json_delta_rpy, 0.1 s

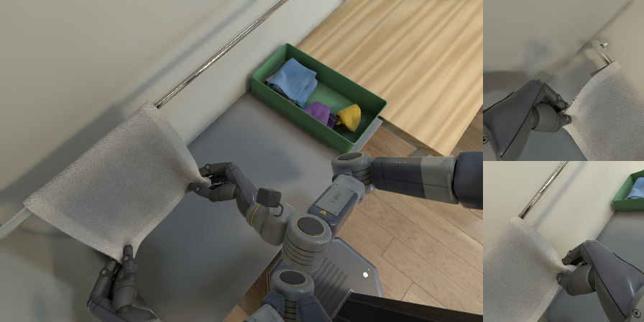R 503 123 282, 72 64 -26, 60 -77 -22, 0, tips 16 44 122, 21 59 125, 4 58 125, -12 54 122, -27 56 109. L 504 299 285, 72 -64 -27, -60 -77 22, 0, tips 14 -38 125, 22 -51 126, 4 -51 126, -12 -47 122, -27 -49 109. Camera 315 171 775, 28 -28 -92, -74 -67 -3

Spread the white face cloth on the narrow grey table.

{"right": {"position": {"x": -9.1, "y": -4.7, "z": -1.1}, "rotation": {"roll": 0.0, "pitch": 1.0, "yaw": 0.0}}, "left": {"position": {"x": -9.0, "y": -3.9, "z": -1.7}, "rotation": {"roll": -0.1, "pitch": 1.2, "yaw": 0.2}}}
